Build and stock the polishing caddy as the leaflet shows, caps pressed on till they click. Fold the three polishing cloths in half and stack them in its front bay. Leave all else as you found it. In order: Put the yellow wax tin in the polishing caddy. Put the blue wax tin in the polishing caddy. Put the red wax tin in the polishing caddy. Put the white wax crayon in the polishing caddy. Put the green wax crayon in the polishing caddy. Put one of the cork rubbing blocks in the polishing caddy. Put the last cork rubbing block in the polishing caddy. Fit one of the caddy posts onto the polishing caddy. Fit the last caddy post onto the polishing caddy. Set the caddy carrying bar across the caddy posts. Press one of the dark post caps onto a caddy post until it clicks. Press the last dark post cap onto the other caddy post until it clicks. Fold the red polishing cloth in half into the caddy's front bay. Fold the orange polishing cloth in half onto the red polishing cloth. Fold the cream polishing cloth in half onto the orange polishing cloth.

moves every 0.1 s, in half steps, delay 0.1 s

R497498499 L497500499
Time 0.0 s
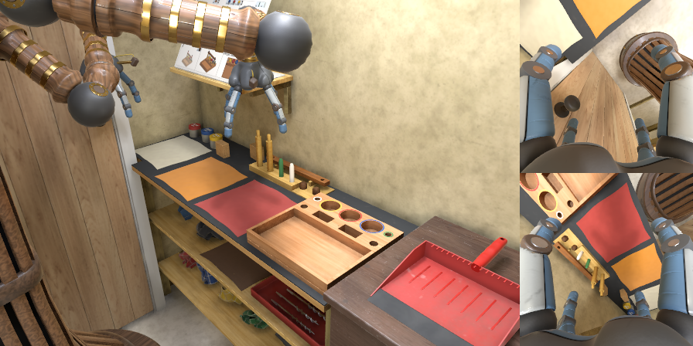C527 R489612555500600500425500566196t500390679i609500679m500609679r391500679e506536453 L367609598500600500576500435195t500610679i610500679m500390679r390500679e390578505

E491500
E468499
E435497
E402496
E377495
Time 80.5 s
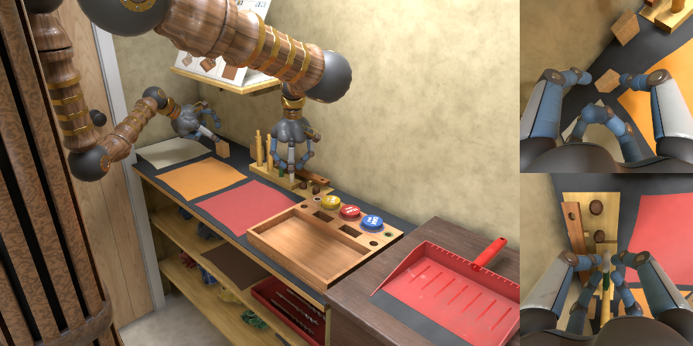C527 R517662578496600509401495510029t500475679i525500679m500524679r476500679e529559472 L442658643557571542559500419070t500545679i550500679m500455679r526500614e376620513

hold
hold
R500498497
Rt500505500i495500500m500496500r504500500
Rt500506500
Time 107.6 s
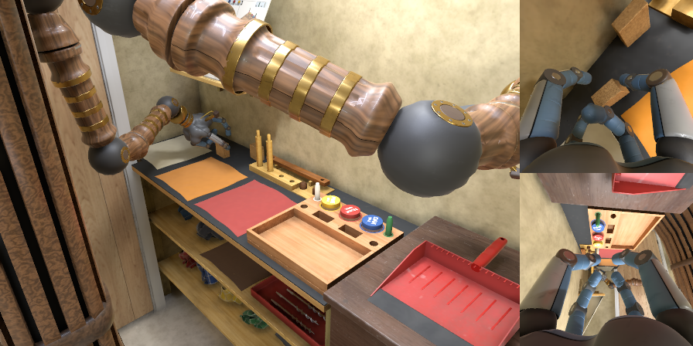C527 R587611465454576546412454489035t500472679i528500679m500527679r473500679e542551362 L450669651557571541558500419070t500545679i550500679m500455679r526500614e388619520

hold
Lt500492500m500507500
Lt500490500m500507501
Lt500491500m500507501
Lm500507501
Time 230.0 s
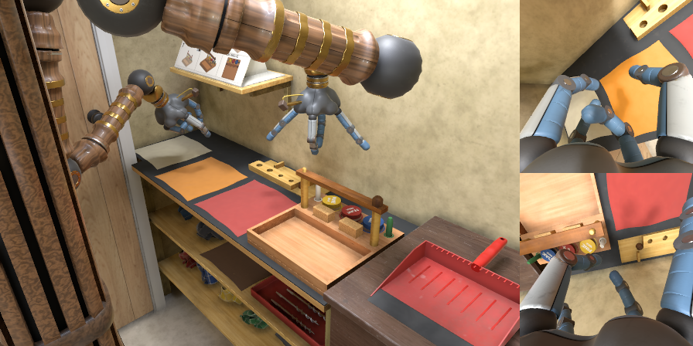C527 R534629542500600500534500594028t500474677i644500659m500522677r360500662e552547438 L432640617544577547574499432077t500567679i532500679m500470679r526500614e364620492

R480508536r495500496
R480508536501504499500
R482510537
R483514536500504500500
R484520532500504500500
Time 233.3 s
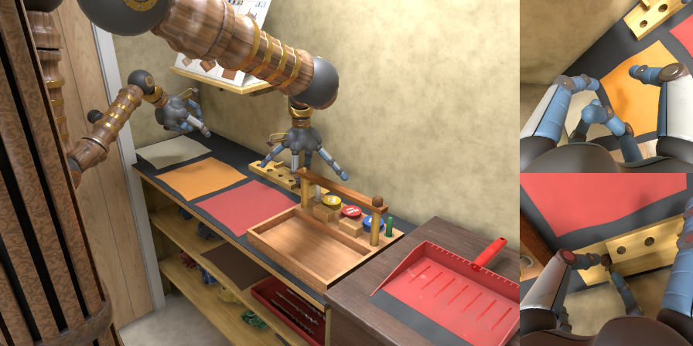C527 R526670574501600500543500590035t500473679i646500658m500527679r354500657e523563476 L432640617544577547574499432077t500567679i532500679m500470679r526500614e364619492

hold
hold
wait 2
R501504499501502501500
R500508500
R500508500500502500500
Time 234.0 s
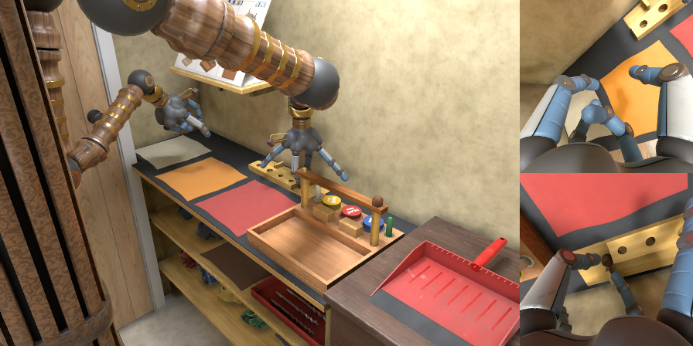C527 R527670574500600500544500590035t500473679i646500658m500527679r354500657e523563475 L432640617544577547574499432077t500567679i532500679m500470679r526500614e364619492

R501508499500502500500
R501508499
R499508499
R499508499
R500510497
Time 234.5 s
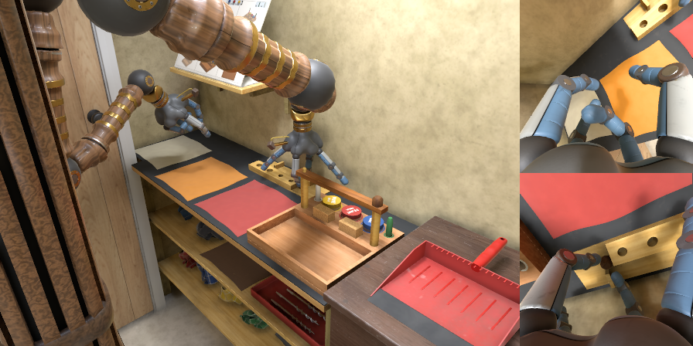C527 R527673574500600500545500589035t500473679i646500658m500527679r354500657e521564477 L432640617544577547574499432077t500567679i532500679m500470679r526500614e364619492

R500510497
R500510497
R498508496
R498504496
hold
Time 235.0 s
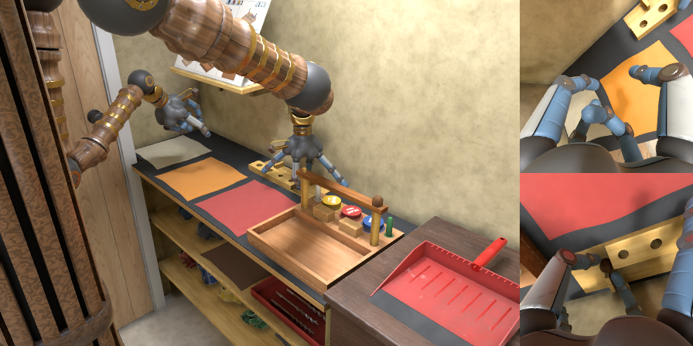C527 R527676574500600500545500589035t500473679i646500658m500527679r354500657e519566478 L432640617544577547574499432077t500567679i532500679m500470679r526500614e364619492

hold
Rt500502500m500498500
Rt500505500m500496500
Rm500495500
Rt500505500m500495500
Rt500505500m500495500
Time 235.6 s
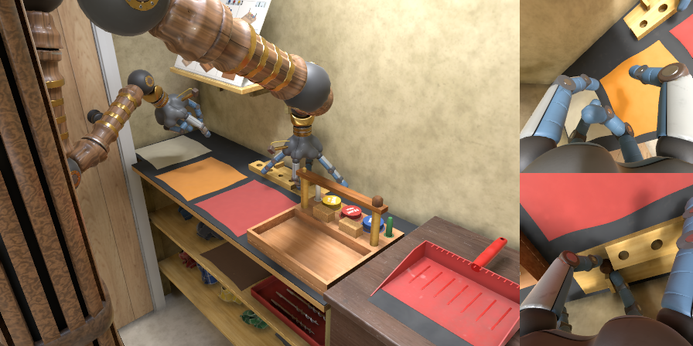C527 R527677574500600500545500589027t500477679i646500658m500524679r354500657e519566478 L432640617544577547574499432077t500567679i532500679m500470679r526500614e364619492

Rt500505500m500495500
Rt500501500m500499500
Rt500508495i497500503m500487493r503500503
Rt500517489i493500506m500475484r507500506
Rt500523485i492500506m500467477r507500506
Ri492500506r508500506
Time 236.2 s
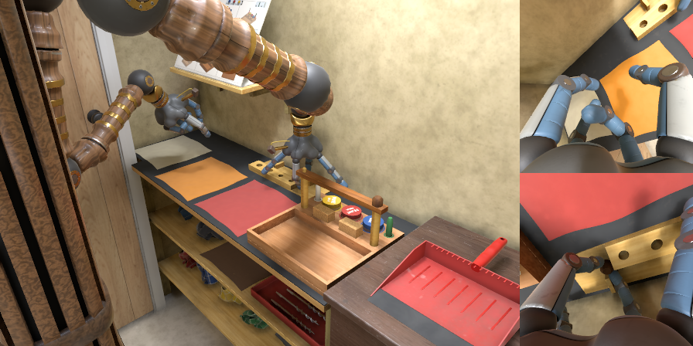C527 R527677574500600500545500589020t500481678i643500660m500520678r356500660e519566478 L432640617544577547574499432077t500567679i532500679m500470679r526500614e364619492

Ri492500506r508500506
Ri492500505r508500506
Ri492500505r508500505
Ri492500505r508500505
Ri492500505r508500505
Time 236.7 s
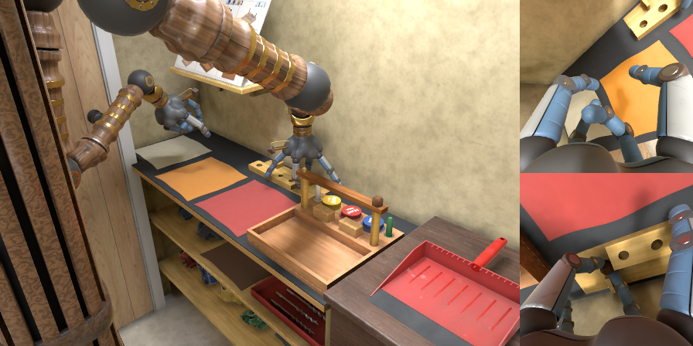C527 R527677574500600500545500589019t500482678i630500669m500520678r368500669e519566478 L432640617544577547574499432077t500567679i532500679m500470679r526500614e364619492

R500494497i492500505r508500505
R500488497i491500504r507500504e503490506
R500482497i492500504r504500502
R500478497
R500474497i497500502r502500501
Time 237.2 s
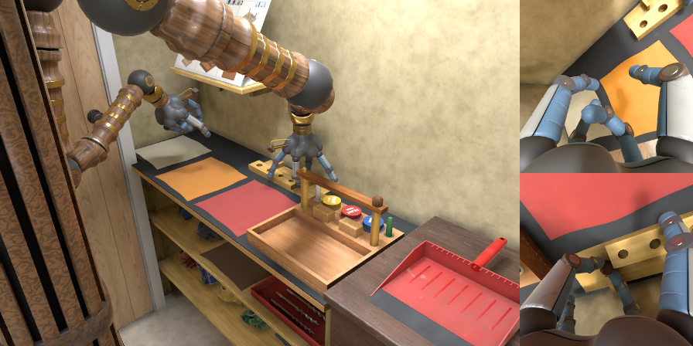C527 R527675574500600500545500590019t500482678i619500675m499520678r379500675e521564477 L432640617544577547574499432077t500567679i532500679m500470679r526500614e364619492

R500470497
R498468496
R498466493
R498456490
R497442486e529476486
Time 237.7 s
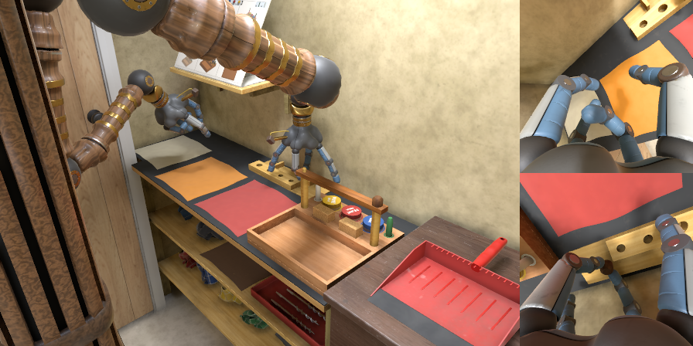C527 R527667574500600500545500589019t500482678i616500677m500520678r381500676e525562475 L432640617544577547574499432077t500567679i532500679m500470679r526500614e364619492

R495428479e537470477
R496420472e540472472
R497418465e541474465
R497422456e540474460
R499426448e538476456
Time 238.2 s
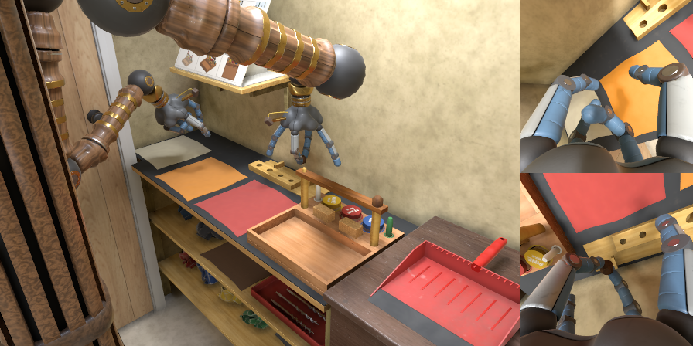C527 R526648568501600501545499589019t500482678i616500677m500520678r381500676e536555466 L432640617544577547574499432077t500567679i532500679m500470679r526500614e364620492

R502432442e538478450
R502442433e536484446
R503454426e533490438
R500472418497500503500e527500432
R497490412e523506428
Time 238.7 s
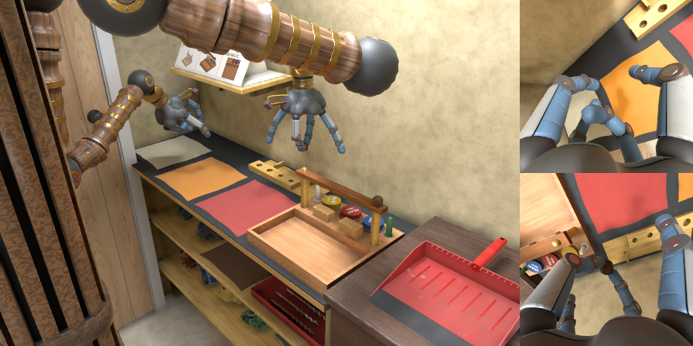C527 R526631552501600501545499589019t500482678i616500677m500520678r381500676e547550449 L432640617544576547574499432077t500567679i532500679m500470679r526500614e364620492

R494498418e517508434
R493500431e512508443
R492502444e508506456
R494500456
R496498469
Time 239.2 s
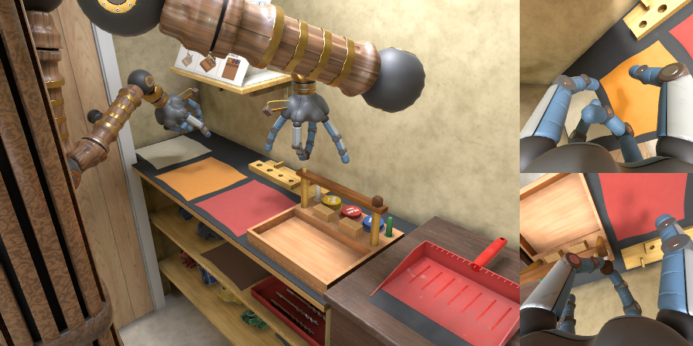C527 R525630532500600501545499589019t500482678i616500677m500520678r381500676e552552431 L432640617544576547574499432077t500567679i532500679m500470679r526500614e364619492

R496500477
hold
R498498496
hold
hold
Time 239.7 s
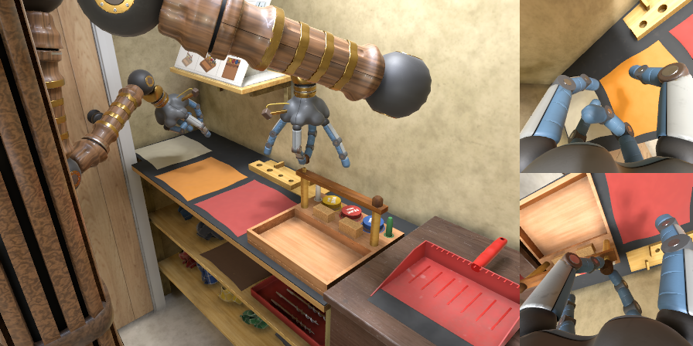C527 R524630527499600500545500589019t500482678i616500677m500520678r381500676e552552427 L432640617544577547574499432077t500567679i532500679m500470679r526500614e364620492

hold
hold
hold
R497500500
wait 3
R499500499
R499504499501500499500
R497510497
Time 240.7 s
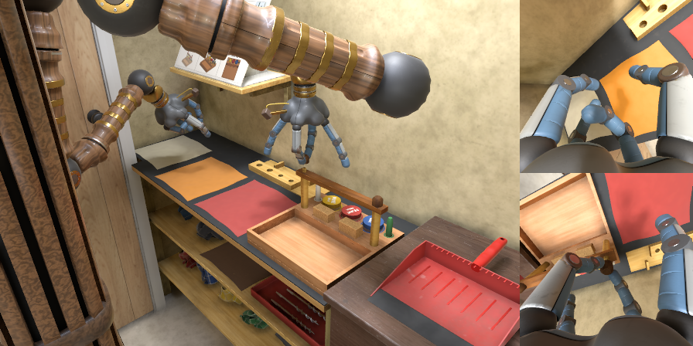C527 R524630528499600500545500589019t500482678i616500677m500520678r381500676e552552428 L432640617544577547574499432077t500567679i532500679m500470679r526500614e364620492

R498510496501500499500
R500510497
R497510497501500499500
R497508497
R499506499
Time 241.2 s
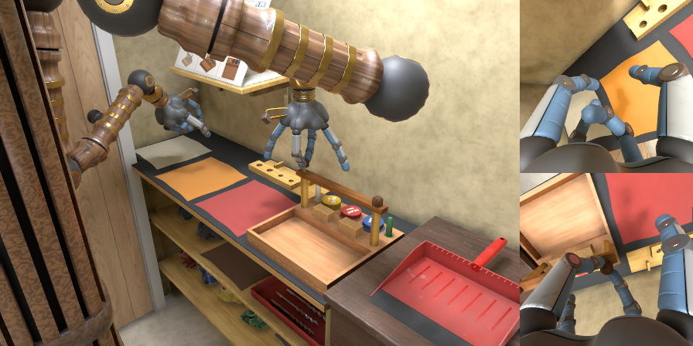C527 R524633527501600501545499589019t500482678i616500677m500520678r381500676e552554427 L432640617544577547574499432077t500567679i532500679m500470679r526500614e364620492

R499504499
R499504499
R499504499
R499504499
R499502499
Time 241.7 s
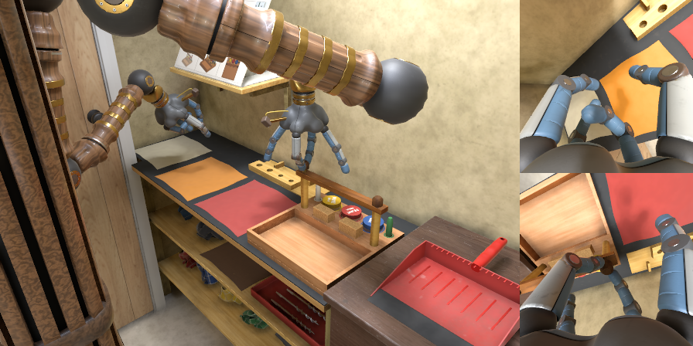C527 R524635527501600501545499589019t500482678i616500677m500520678r381500676e551555427 L432640617544577547574499432077t500567679i532500679m500470679r526500614e364620492

R499502499
R499504499
R499504499
R499502499
R497502497
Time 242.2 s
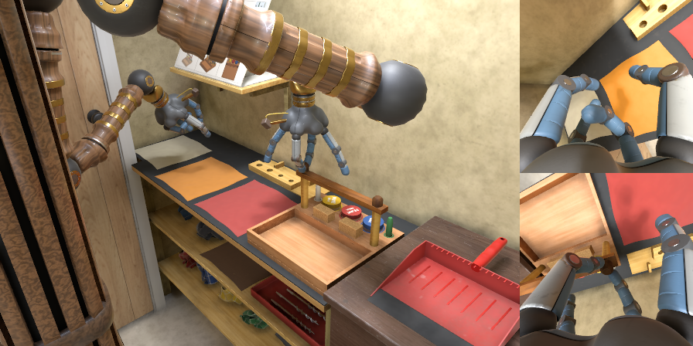C527 R524636527501600501545499589019t500482678i616500677m500520678r381500676e551556427 L432640617544577547574499432077t500567679i532500679m500470679r526500614e364620492

R497504497
R499504499
hold
R499504499
R500506497
hold
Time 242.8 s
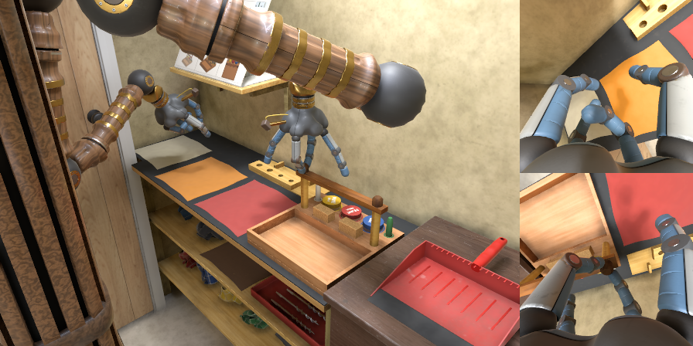C527 R524637527501600501545499589018t500482677i616500677m500520678r381500676e551556427 L432640617544576547574499432077t500567679i532500679m500470679r526500614e364619492

hold
R499498499
hold
Rt500521487m501467478r501500500
hold
hold
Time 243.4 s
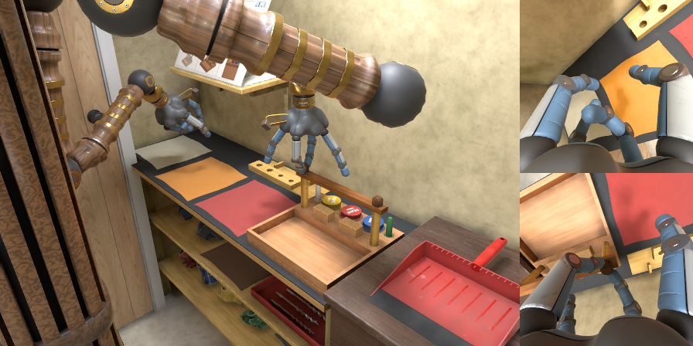C527 R524637527501600501545499589018t500482678i616500677m500520678r381500676e551556427 L432640617544577547574499432077t500567679i532500679m500470679r526500614e364620492

Rr502500501
R499502499
R499508499
R499512499
R499514499
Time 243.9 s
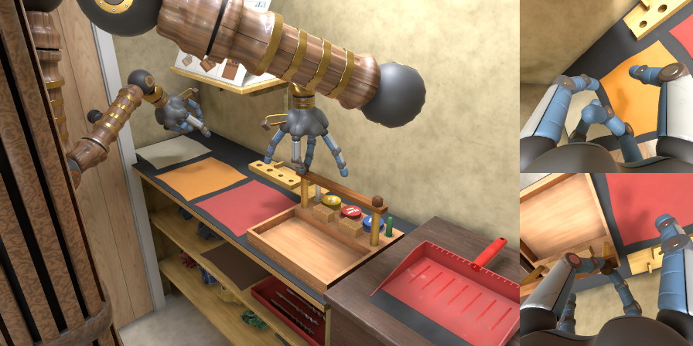C527 R524637527501600501545499589018t500482678i616500677m500520678r384500677e551556427 L432640617544576547574499432077t500567679i532500679m500470679r526500614e364619492

R500516497
R500516497
R500516497
R497516497
R498514496m500471481r501500500
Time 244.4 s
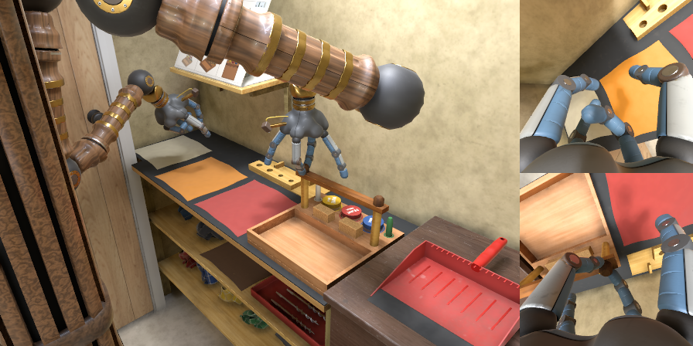C527 R524639528501600502545498589017t500481678i616500677m500518676r384500677e550557427 L432640617544577547574499432077t500567679i532500679m500470679r526500614e364620492

R498516496
R498518496
hold
R500518497
hold
hold
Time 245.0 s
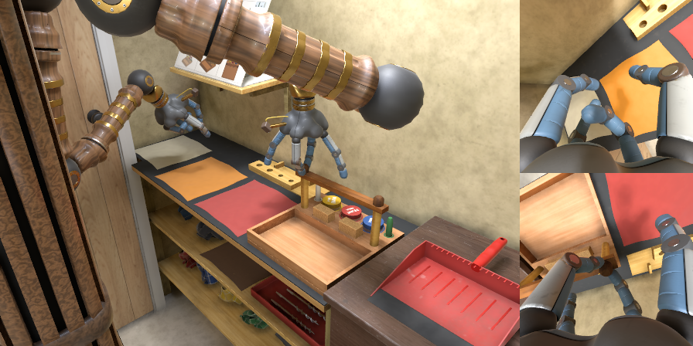C527 R524639528501600502545498589017t500481678i616500677m500518676r385500677e550557427 L432640617544576547574499432077t500567679i532500679m500470679r526500614e364620492

R498514496
R498510496
R498506496
R498502496
R500500497
R499498499
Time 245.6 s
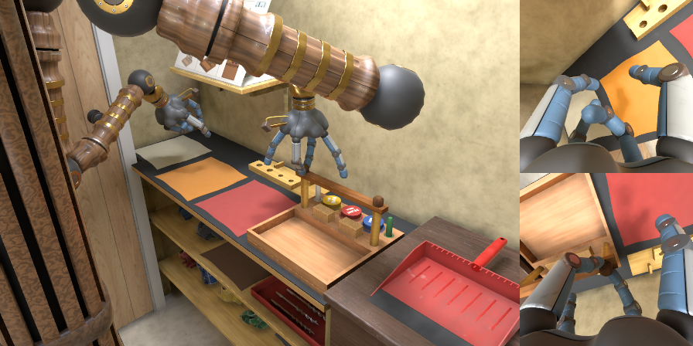C527 R524639527501600501545499589018t500481678i616500677m500518676r385500677e550557427 L432640617544577547574499432077t500567679i532500679m500470679r526500614e364620492

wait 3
Rt500519489m500474484
Rt500508496m500488494
Rt500499500m500500501
Rm500501500
Rt500499499m500502499
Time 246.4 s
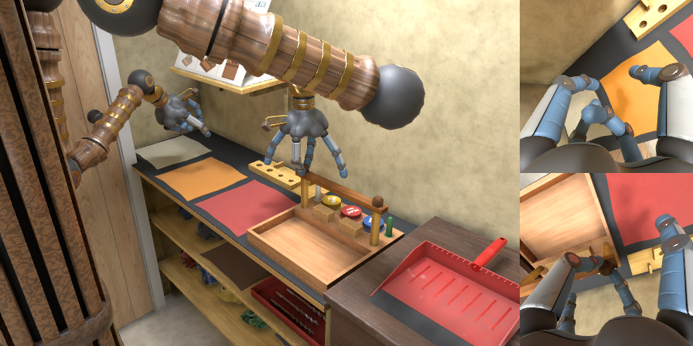C527 R524638527501600501545499589020t500479679i616500677m501518677r385500677e550557427 L432640617544577547574499432077t500567679i532500679m500470679r526500614e364620492

Rt500499499m500503499
Rt500497499m500503499
hold
Ri505500497m499502501r494500497
Rt500498501i517500491m499503502r483500491
